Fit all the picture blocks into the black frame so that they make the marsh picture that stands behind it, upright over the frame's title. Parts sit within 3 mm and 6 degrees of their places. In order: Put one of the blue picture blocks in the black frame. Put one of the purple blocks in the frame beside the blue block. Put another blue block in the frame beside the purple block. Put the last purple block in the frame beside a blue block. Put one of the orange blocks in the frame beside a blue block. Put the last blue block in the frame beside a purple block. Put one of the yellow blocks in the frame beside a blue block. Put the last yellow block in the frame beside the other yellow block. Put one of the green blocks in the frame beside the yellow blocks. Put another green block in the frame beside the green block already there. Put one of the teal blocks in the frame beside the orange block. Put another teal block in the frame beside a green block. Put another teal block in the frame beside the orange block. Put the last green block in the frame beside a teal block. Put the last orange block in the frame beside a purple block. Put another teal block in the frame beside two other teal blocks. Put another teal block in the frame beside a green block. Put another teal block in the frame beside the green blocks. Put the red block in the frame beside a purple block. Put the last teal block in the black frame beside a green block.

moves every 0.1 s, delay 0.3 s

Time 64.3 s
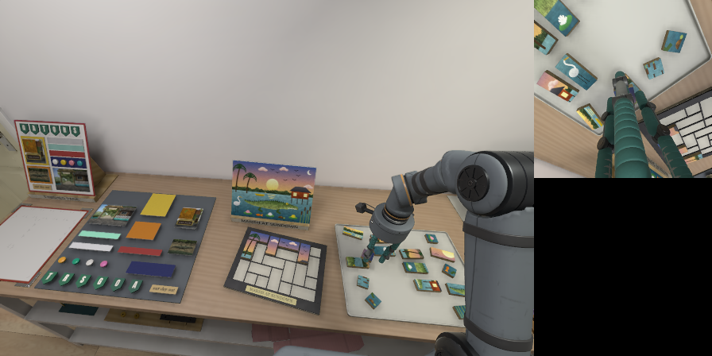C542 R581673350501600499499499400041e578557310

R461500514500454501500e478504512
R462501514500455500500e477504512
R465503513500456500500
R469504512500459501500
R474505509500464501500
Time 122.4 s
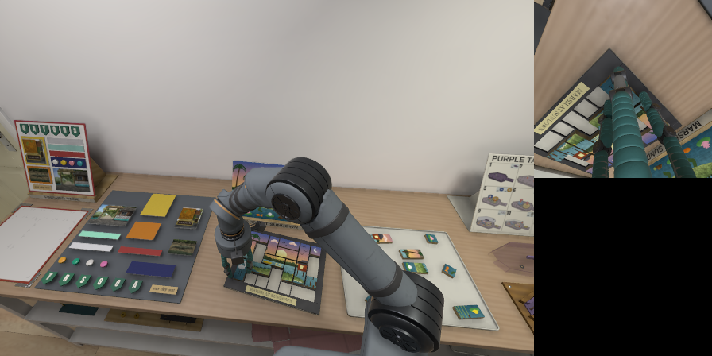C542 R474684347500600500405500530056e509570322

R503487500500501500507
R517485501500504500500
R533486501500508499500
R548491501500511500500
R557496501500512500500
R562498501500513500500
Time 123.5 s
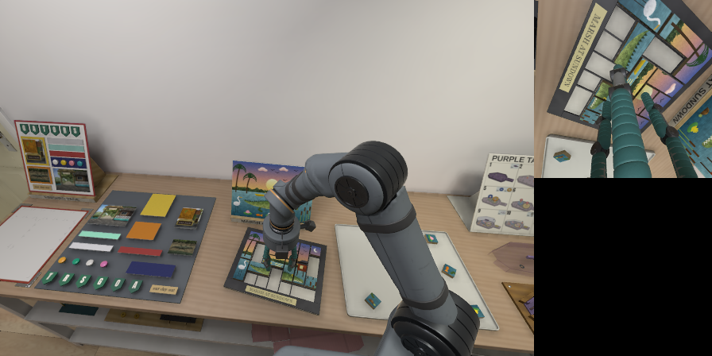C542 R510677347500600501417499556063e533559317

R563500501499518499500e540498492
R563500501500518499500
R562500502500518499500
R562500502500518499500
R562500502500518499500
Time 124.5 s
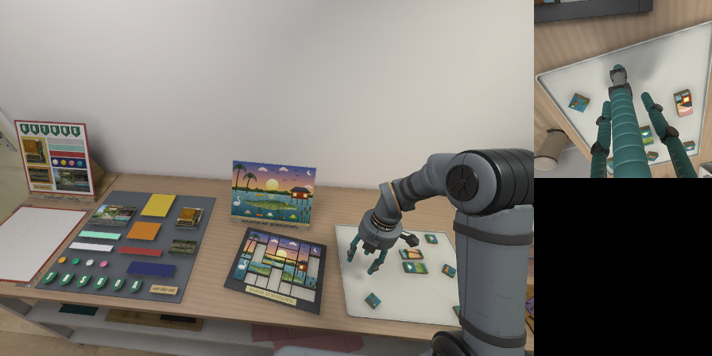C542 R577677346499600500470500595063e575556310

R557502502500514499500
R551503502500513499500
R542506502500511499500
R531509501500509499500
R517511501500506499500
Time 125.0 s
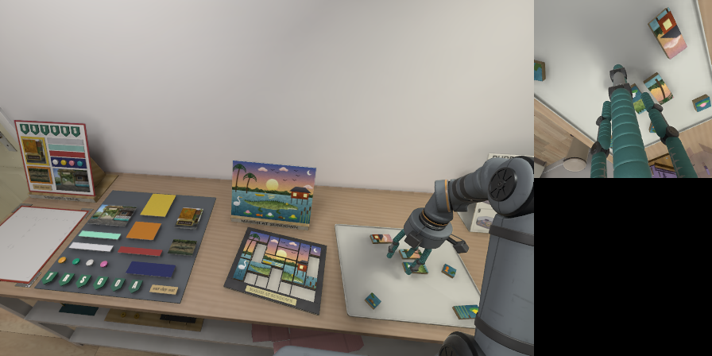C542 R610677346499600500498500600063e594560309

R506510501501503499500
R500506501
R499502500
hold
hold
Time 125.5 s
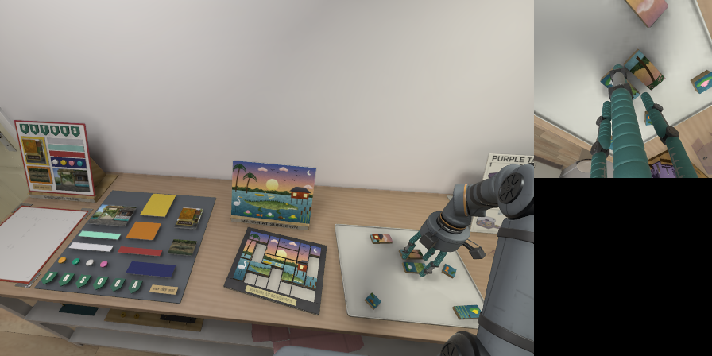C542 R621682346499600500510500600063e602565310

hold
R500500500
R500500501500506500531
R501500503500517500500
R501501506500528500500e501505502
R501501508500537500500
R501501507500542500500
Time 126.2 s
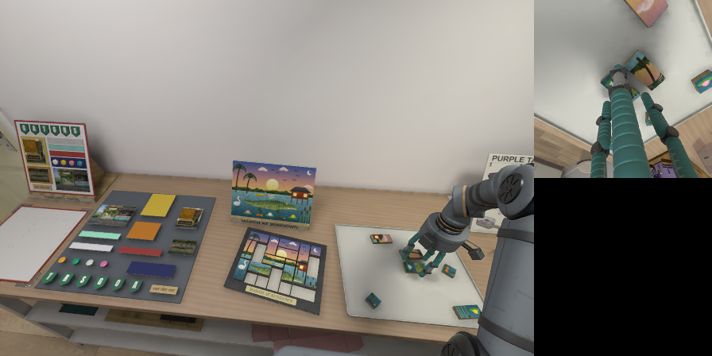C542 R621682346500600500513500599063e602565311

R501501508500543500500
R501501508500539499500
R501501506500532499500
R501501504500522500500
R501500502500510500500
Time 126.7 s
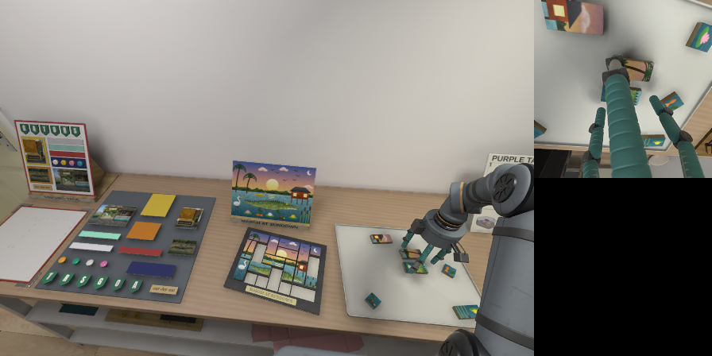C542 R622683350500600500577500564094e602567314

hold
R500500500500500500500
hold
R499503500
R499507500
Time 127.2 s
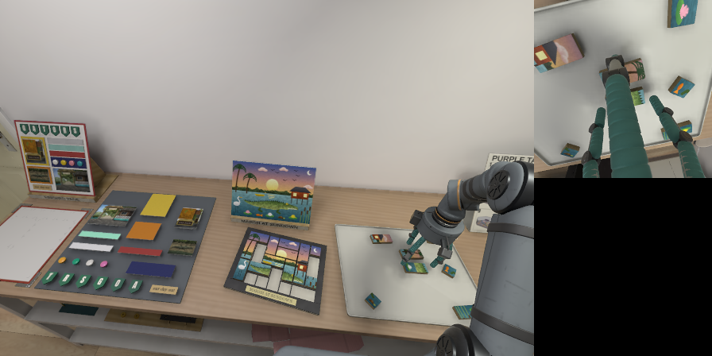C542 R623683352500600500591500541094e602568315

R499509500
R500507500
R500503500
R500501500
hold
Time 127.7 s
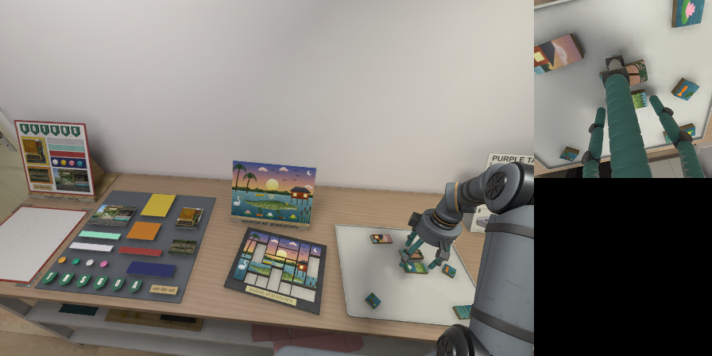C542 R622686352500600500591500541094e603569316

R500500500500500500488
hold
hold
hold
hold
hold
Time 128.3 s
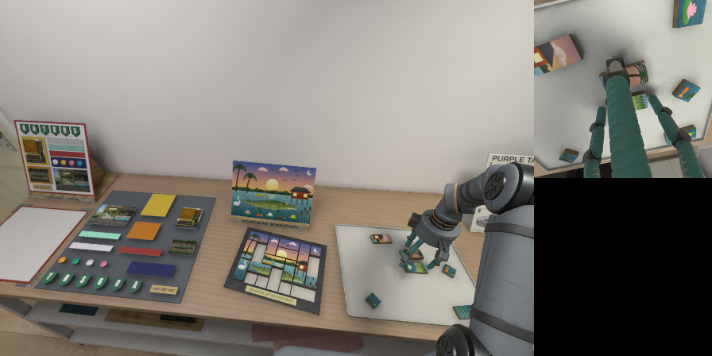C542 R622686352500600500591500541087e603570316

R500494500500500500496
R498486500500499500500
R490478499500496500500
R480474497500492500500
R463478496500488500500
R448485494499486500500
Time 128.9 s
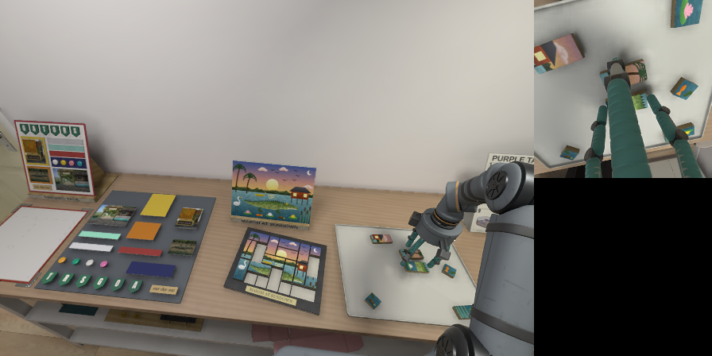C542 R622683352500600500591500541084e602568315

R441493493499485500500
R440498493499484501500
R439500493499483501500
R439500492500482501500e469495497
R439500492500481501500
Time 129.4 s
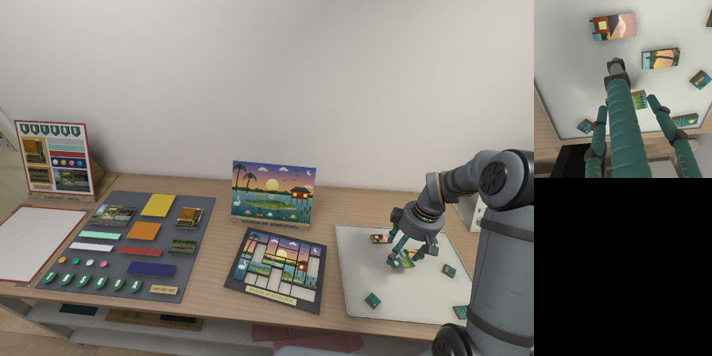C542 R601674350501600500580499560084e588557311

R439500492499481501500
R440500494499480501500
R439501494499480501500
R438500493500480501500
R438500493500480501500
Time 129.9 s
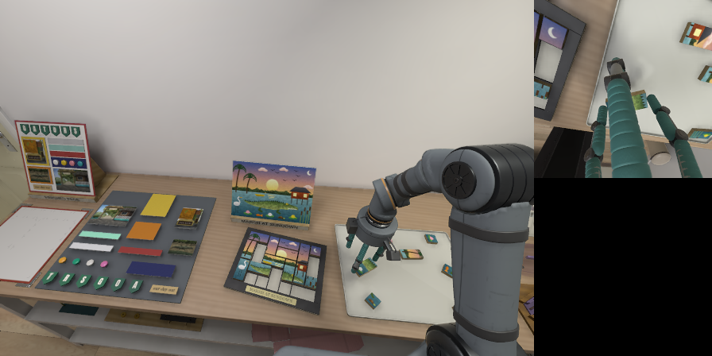C542 R568674347501600500555499583084e570554311

R439500493500480501500
R440500493500481501500
R439500493500482501500
R440501493499483501500
R444503494499484501500e466510504
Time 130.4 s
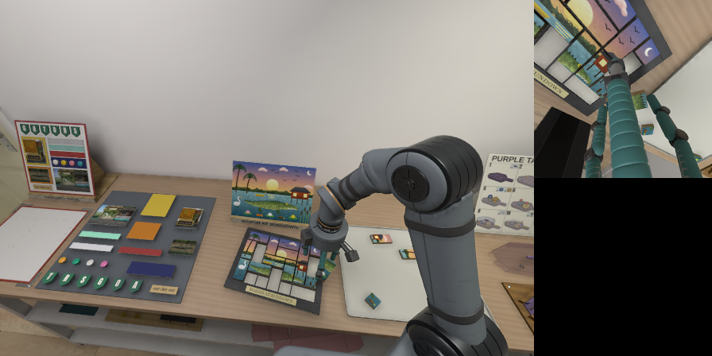C542 R534674344501600500520500598084e551553312

R450506495500486501500e468511503
R463510496501487501500e474512503
R473514497500489501500
R486514498500494501500
R496512500500497501500
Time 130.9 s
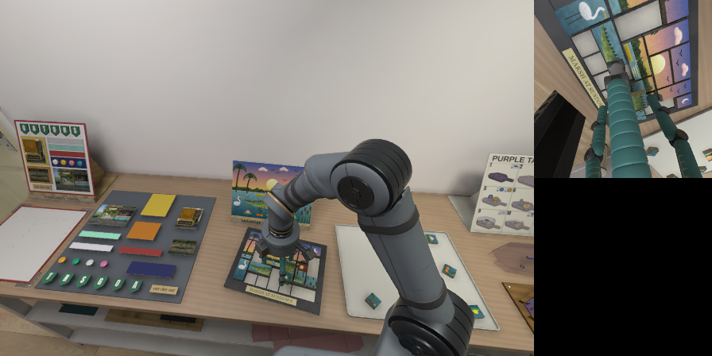C542 R504675342501600500489501599084e531557315

R501506500
R502502500500500500500
hold
hold
R499503500
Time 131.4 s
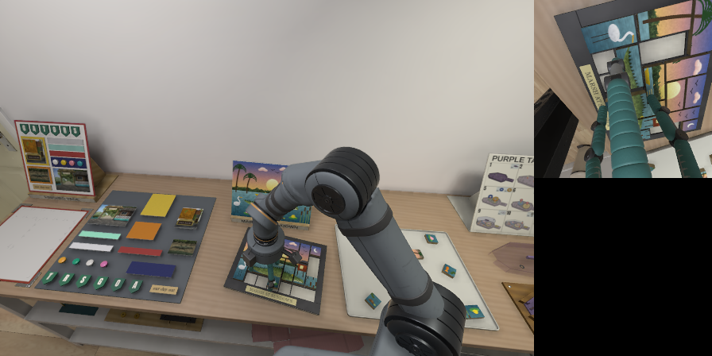C542 R496681341500600500478500598084e525562317

R499506500
R500507500
R500505500
R500503500
R500502500500500500510
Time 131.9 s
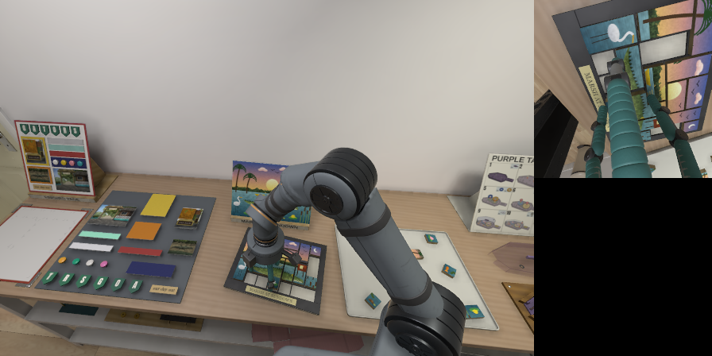C542 R496683341500600500478500598084e524563317

R500501500500500500506
hold
R500500500
hold
hold
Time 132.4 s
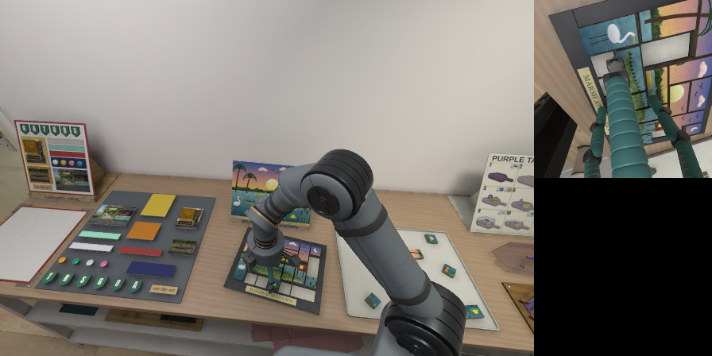C542 R496684341500600500478500598091e523564318

R500494500
R503487500500500500472
R514484502500501500500
R529485505500502500500
R544489508500502500500
R555494510500503500500
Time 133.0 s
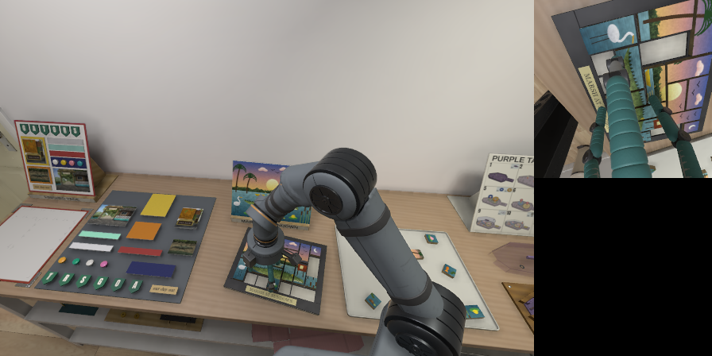C542 R496682341500600500478500598089e524562317

R559498510500503500500
R559499510500503500500
R561500510499503499500
R560500511500503499500
R560500511500504499500
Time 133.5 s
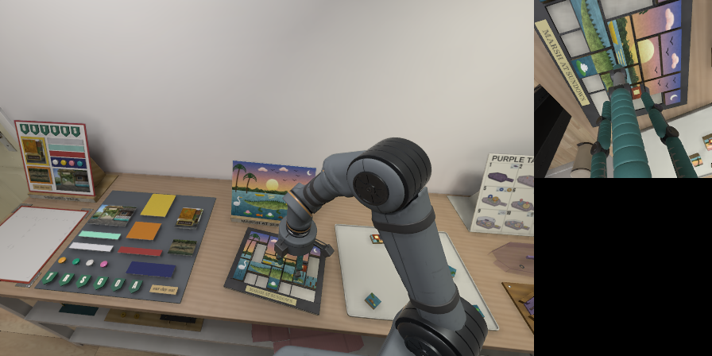C542 R520677345499600500482499598063e542556315

R560500510500504499500
R560500510500504499500
R560500510500504499500
R560500511500504499500
R560500511500504499500
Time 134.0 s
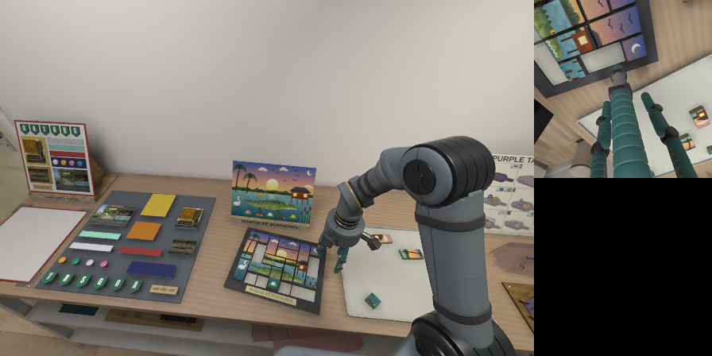C542 R553677349499600500489500599063e562555315

R559500511501503499500e534511498
R560500511501503499500e534512499
R560500510500503499500
R559501511500503499500
R554502511501503499500
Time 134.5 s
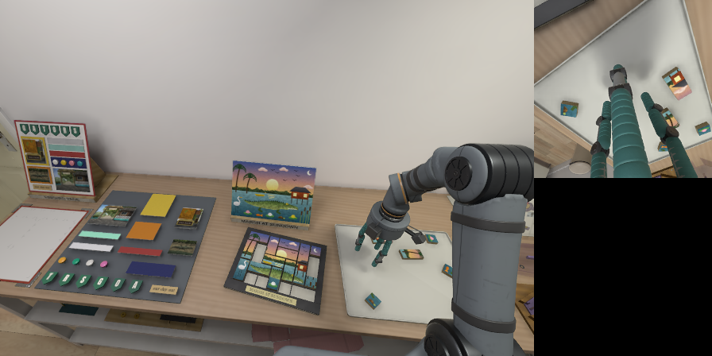C542 R589677354499600500496500600063e585560315

R549503509501503499500
R539506507500503499500
R528509506500502499500
R516511504
R506510501
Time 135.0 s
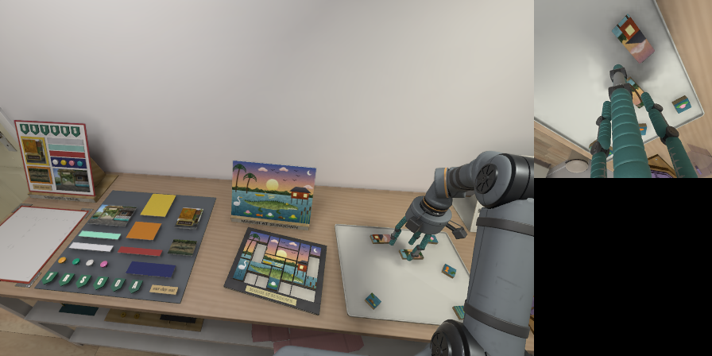C542 R619678358499600500502500600063e600567318

R500506500
R499502501
hold
hold
hold
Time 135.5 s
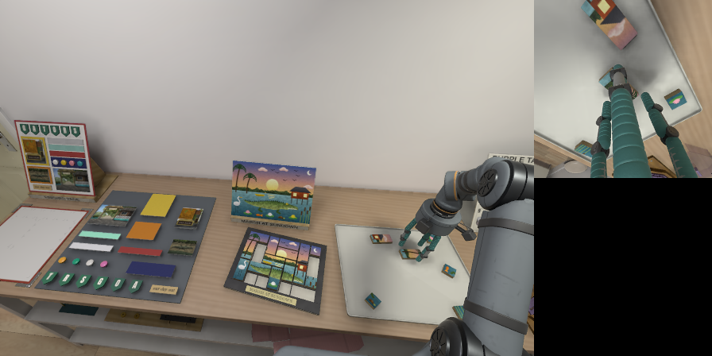C542 R625682359500600500503500600063e603571320

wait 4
R500504500
R500508500
R500508500
R500506500
hold
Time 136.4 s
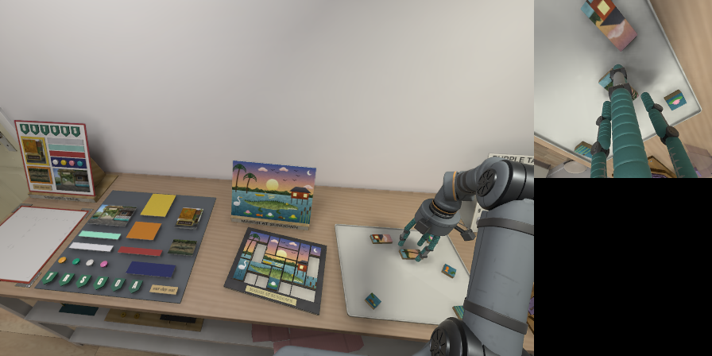C542 R624683359500600500503500600063e603571320

hold
R500500500500500500484
R500500500
hold
hold
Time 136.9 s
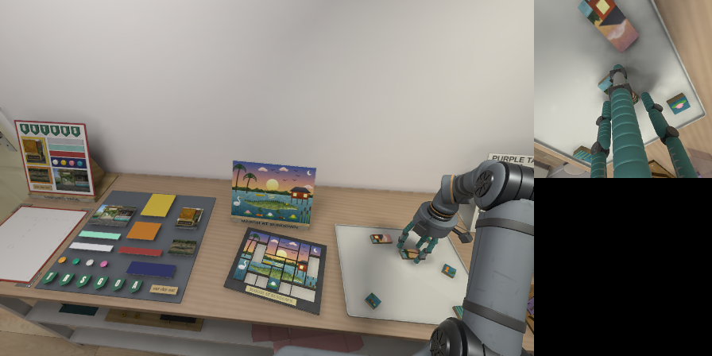C542 R624685359500600500503500600063e603573321

hold
hold
R500493500500500500496
R498485500
R487477500500496500500
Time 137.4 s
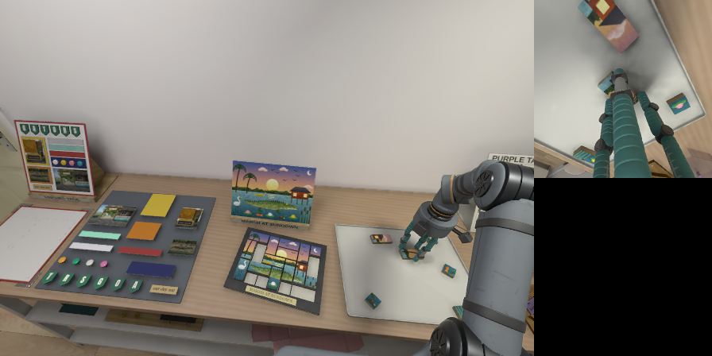C542 R624685359500600500503500600050e603573321

R473475500500492500500
R456480500500489500500
R443488499499487500500
R437495499499486500500
R435499500499485501500
